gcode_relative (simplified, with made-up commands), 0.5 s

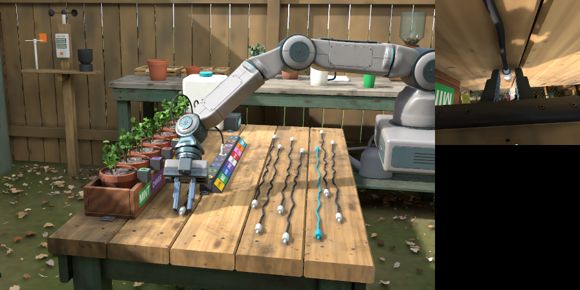R 659 412 16, -8 70 -71, -99 -12 0, 23. Base. Camera 325 1576 487, 20 -95 -25, -98 -21 1

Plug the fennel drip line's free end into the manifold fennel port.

G91 G1 X-0.1 Y-1.1 Z4.8 A0.0 B0.0 C0.0 S0.3
